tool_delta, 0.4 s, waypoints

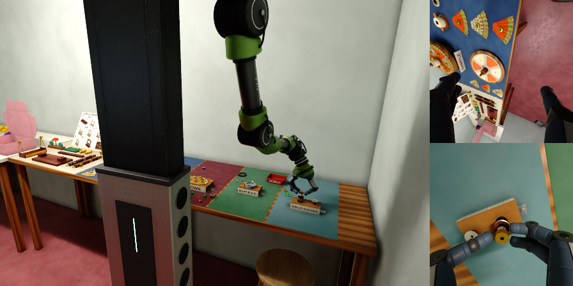R 403 571 1089, 0 100 1, -75 0 66, 23, tips 0 -21 129, 12 19 130, -12 19 130. L -452 393 1230, -19 88 44, -41 33 -85, 126, tips 0 75 145, 12 -74 147, -12 -74 147. Base. Camera 1441, 0 29 96, 100 0 0

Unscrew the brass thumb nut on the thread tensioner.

R500500499501501609501t500500500i500500499m500500500 L500500500 B500500500
